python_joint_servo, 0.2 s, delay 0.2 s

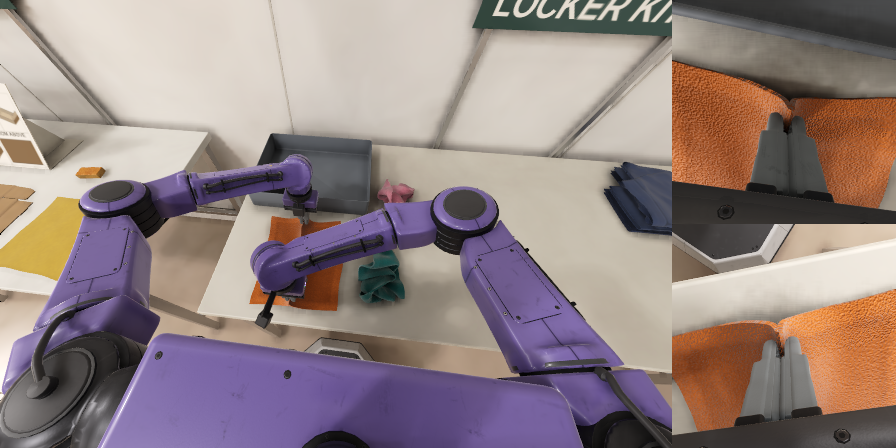R joints 87 -10 73 98 -71 -87 134, 272 148 873, 0 2 -100, -1 100 2, 4. L joints 82 39 82 93 -70 -93 -96, 519 160 872, 0 2 -100, 1 -100 -2, 4. Torso joints 784. Base. Head 7 57. Camera 119 9 1486, 54 7 -84, 12 -99 0
right.servo_j([1.511, -0.168, 1.279, 1.713, -1.232, -1.525, 2.341])
right.gripper.move(0.004)
left.servo_j([1.425, 0.686, 1.429, 1.628, -1.227, -1.624, -1.677])
left.gripper.move(0.004)
torso.move(0.784)
base.move(0.000, 0.000, 0.000)
head.move(0.121, 0.999)

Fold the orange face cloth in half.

right.servo_j([1.620, -0.172, 1.451, 1.730, -1.107, -1.586, 2.356])
right.gripper.move(0.000)
left.servo_j([1.585, 0.737, 1.460, 1.693, -1.020, -1.897, -1.559])
left.gripper.move(0.000)
head.move(0.120, 0.999)
